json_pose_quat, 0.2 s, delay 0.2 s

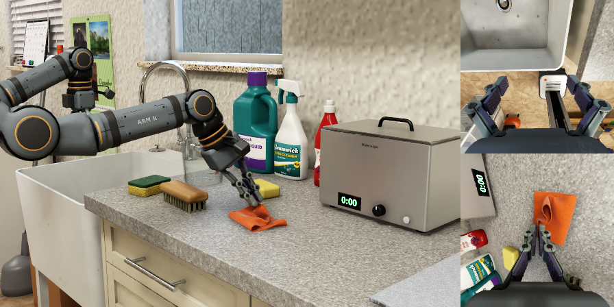R 751 -365 961, 46 -23 -86, -86 11 -50, 3. L 641 216 1012, 0 0 -100, 0 -100 0, 106. Camera 12 -1187 1287, 62 75 -21, 77 -64 -1
{"right": {"position": [0.751, -0.365, 0.961], "rotation": [0.106, -0.621, 0.736, -0.247], "gripper": 0.003}, "left": {"position": [0.641, 0.216, 1.012], "rotation": [0.000, -1.000, 0.000, 0.001], "gripper": 0.106}}

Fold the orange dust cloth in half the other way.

{"right": {"position": [0.759, -0.362, 0.941], "rotation": [0.133, -0.606, 0.739, -0.263], "gripper": 0.006}, "left": {"rotation": [0.000, -1.000, 0.000, 0.000]}}
